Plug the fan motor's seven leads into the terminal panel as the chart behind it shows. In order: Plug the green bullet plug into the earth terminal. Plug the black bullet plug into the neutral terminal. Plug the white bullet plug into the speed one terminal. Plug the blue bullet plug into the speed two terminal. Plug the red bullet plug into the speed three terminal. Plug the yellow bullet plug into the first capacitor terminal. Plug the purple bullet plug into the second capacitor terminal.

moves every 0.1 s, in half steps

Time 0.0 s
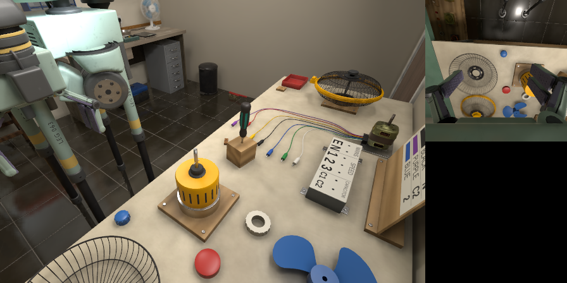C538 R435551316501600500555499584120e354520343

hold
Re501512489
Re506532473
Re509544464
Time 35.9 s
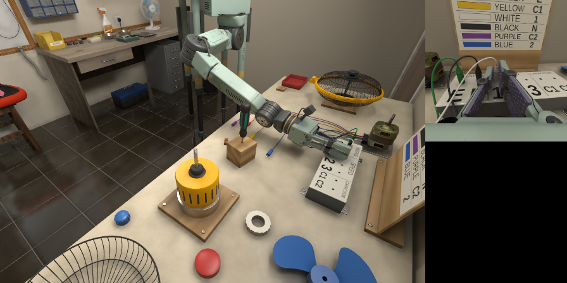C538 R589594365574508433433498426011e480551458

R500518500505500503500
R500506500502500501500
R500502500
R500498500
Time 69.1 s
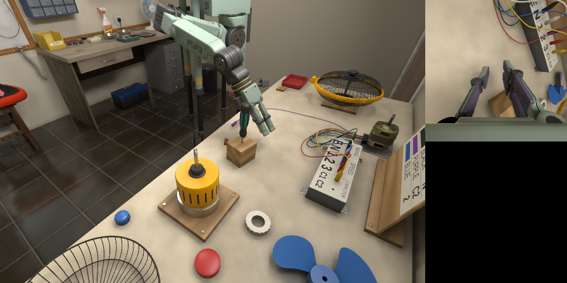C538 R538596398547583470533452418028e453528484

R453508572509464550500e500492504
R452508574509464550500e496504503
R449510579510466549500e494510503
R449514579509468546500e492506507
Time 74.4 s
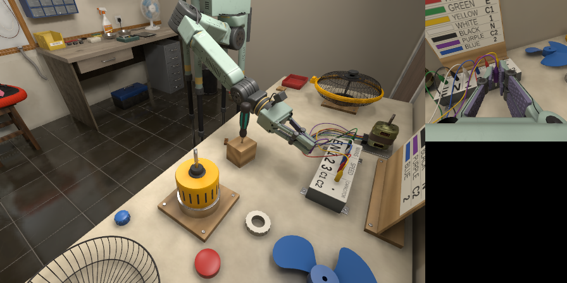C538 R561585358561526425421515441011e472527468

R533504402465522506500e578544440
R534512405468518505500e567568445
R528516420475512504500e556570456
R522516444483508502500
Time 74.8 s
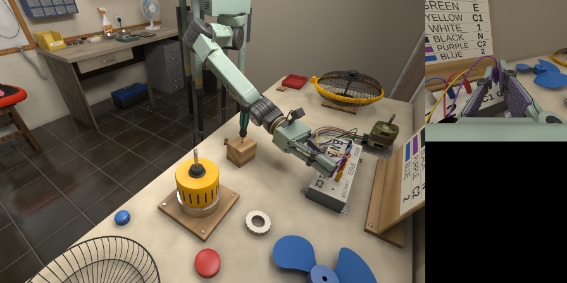C538 R567587340552511415415502448011e485538457

R515512465490504501500
R509508484495502502500
hold
hold
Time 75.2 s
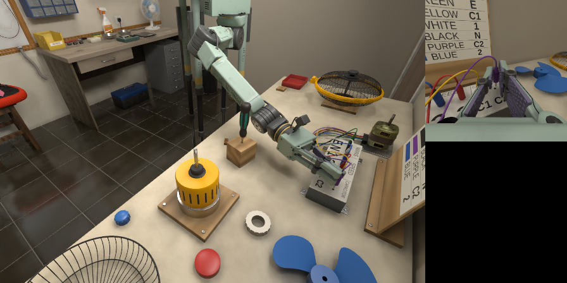C538 R568589337550508414414500449011e489544455

hold
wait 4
R502502501
R504504502497500501500
R504506502
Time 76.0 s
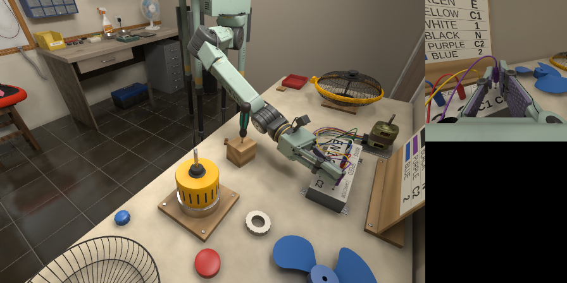C538 R569589337550507414414499449011e489544455

R502508501
R500512500
R500518500
R500524500502500501500
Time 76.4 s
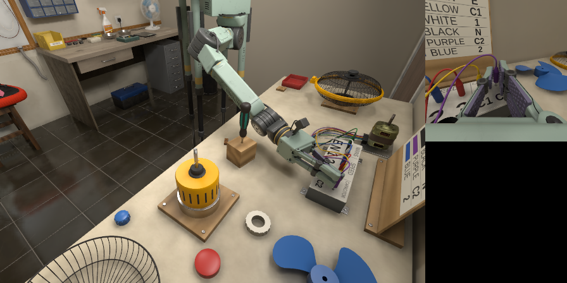C538 R569592337550507414414499449011e489546455

R500530500504500502500
R500534500505500503500
R500536500507500504500
R502536501
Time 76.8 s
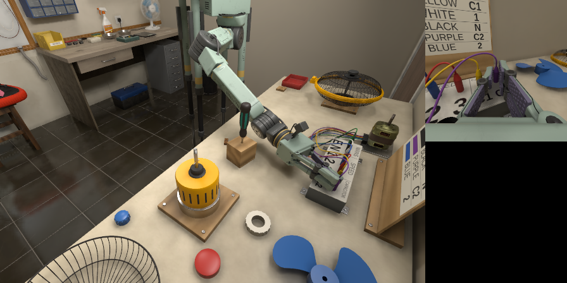C538 R569594337550508414414499450011e490548454

R502528501
R502516501504500502500
R502504501502498501500
R500500500
R500496500500500500500
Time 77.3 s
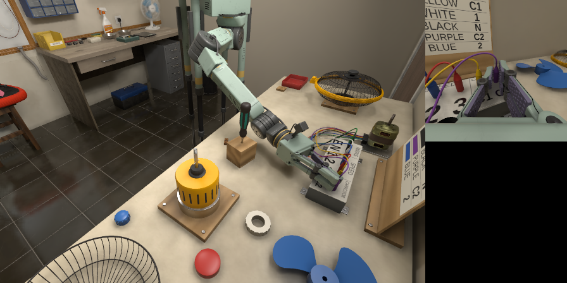C538 R569594337551508414414498449011e489548454

hold
hold
R500496500500500500512
hold
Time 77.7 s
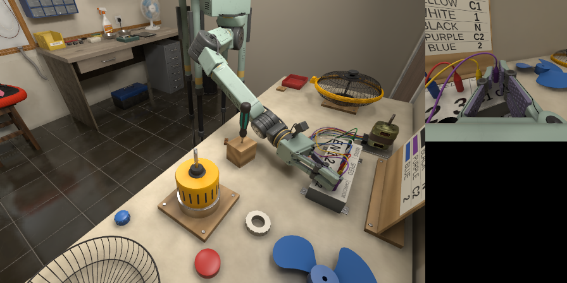C538 R569594337550508414414498450011e489548454

hold
hold
R499500502
R497492505497504501500
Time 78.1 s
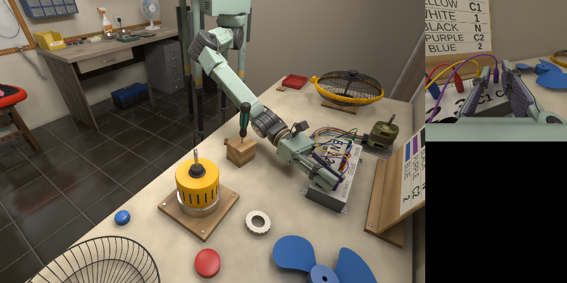C538 R569594337550508414414498450023e489547454

R491484509495510502500
R489474508492518507500
R485464503488526509500e516466500
R484448505482530515500e511472501
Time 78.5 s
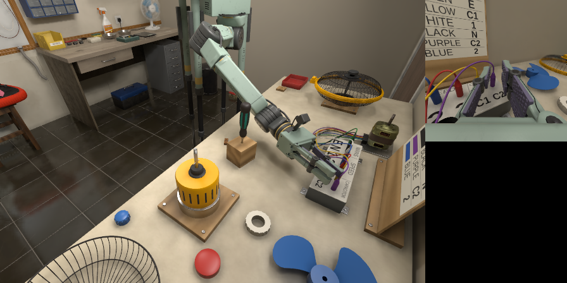C538 R567588339540504408409492460023e491541455

R477436513481528517527e491476509
R471420536495506509500e440466531
R464414560511486497500e404448554
R464420578518488485500e402450562
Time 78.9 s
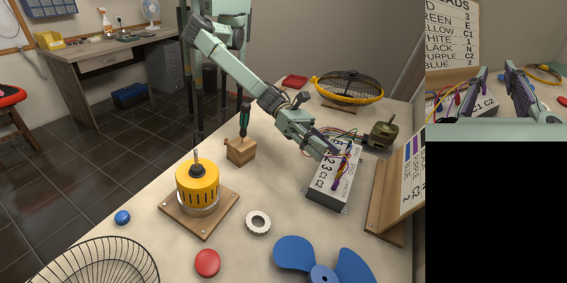C538 R562576344531502405406484469034e481533460

R474436584518498480500e421464557
R489464562510504485500e448490536
R494480536505504491500e472500519
R499496513e488508505
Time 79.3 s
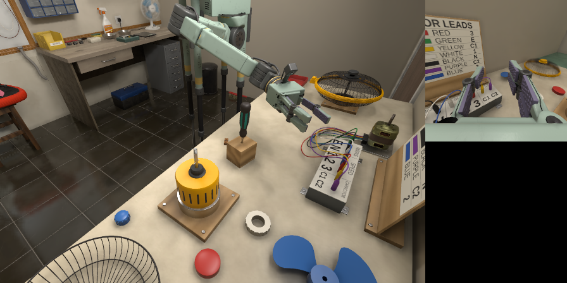C538 R557564359533508406406498467050e470528469

R498500504501502498500
hold
hold
R513514477506504494472
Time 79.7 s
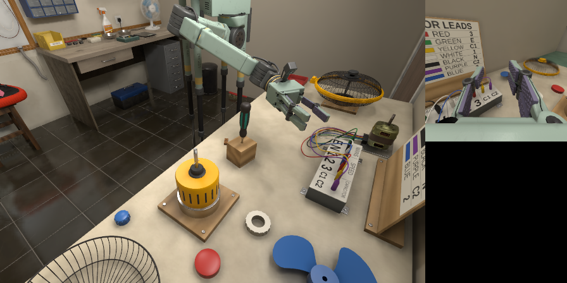C538 R557564359532508406405498468050e470529469

R523530458509512489500
R532546454501526489500
R530554466491536495500
R531566481484524505500
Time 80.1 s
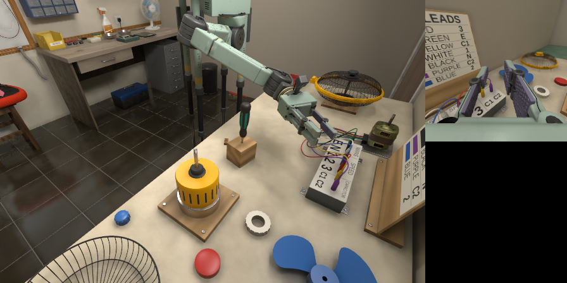C538 R562572351518507402402505483028e481537460

R529574489483502511500
R522566494490474510500e493546496
R515552497499456506500e463524514
R510538499506452506500e453520520
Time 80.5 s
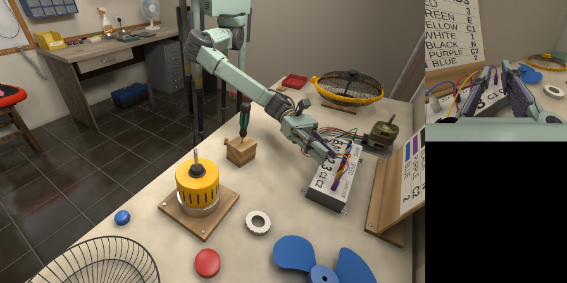C538 R567584349525500403403497475022e483547457

R514532496508456502500e462534515
R516528493508464502500e474542511
R516524488508472502500
R516518484506480501500
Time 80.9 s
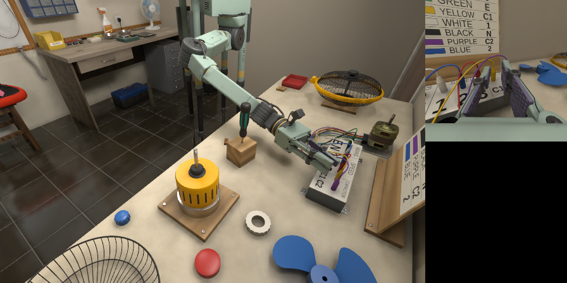C538 R570591348553506415415497447022e477555459

R516514479504486500500
R514510483503492499500
R512504486500494500500
hold
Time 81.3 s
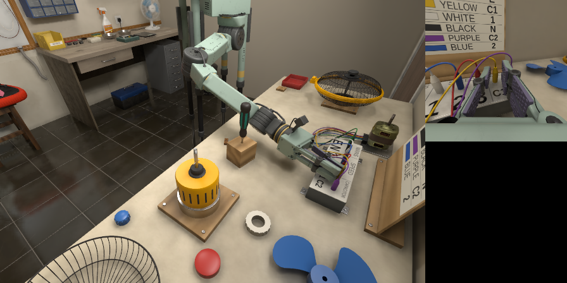C538 R573593344559508420420498441022e479563458

R501502498
hold
hold
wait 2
R502500501501500498478
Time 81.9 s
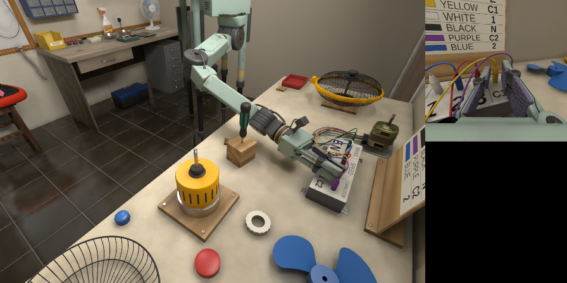C538 R573593344559508420420498440022e479564458

hold
R502500501500500500500
hold
hold
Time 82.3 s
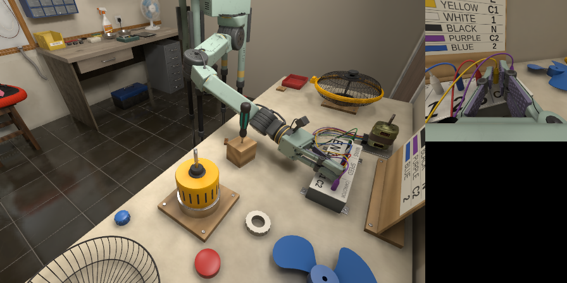C538 R574593344559508420420499440011e479564458

hold
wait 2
R500502500
R500510500502500501500
R498518499505500503500
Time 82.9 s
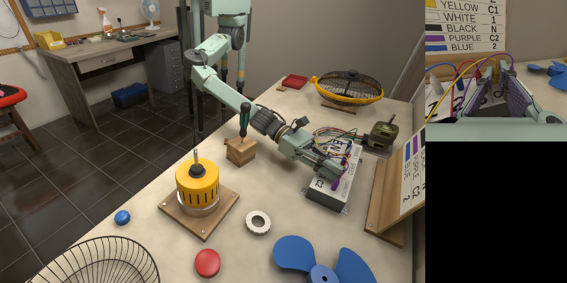C538 R574593344559508420420499440011e479564458

R500530500507500504500
R500538500506500506500
R500540500506500506500
R500536500
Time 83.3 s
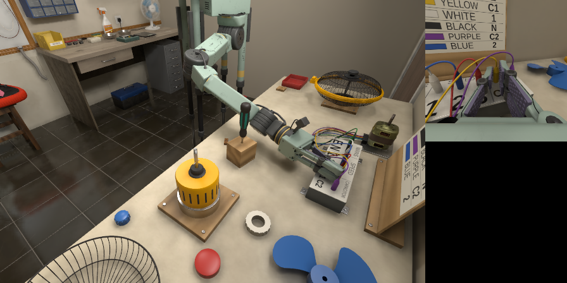C538 R574594344559508420420498441011e480564458

R500518500505500503500
R500502500502500501500
R498494499500500500500
R498492499
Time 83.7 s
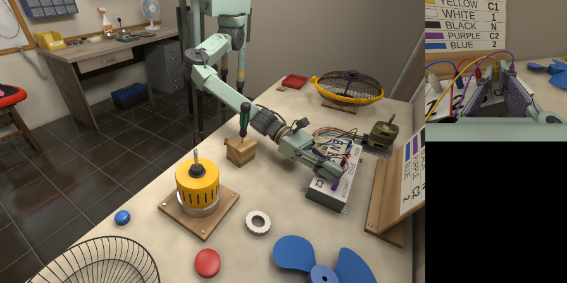C538 R574595344559509420420498441011e480563458

R498492499498500499500
hold
hold
R498492499498500499511
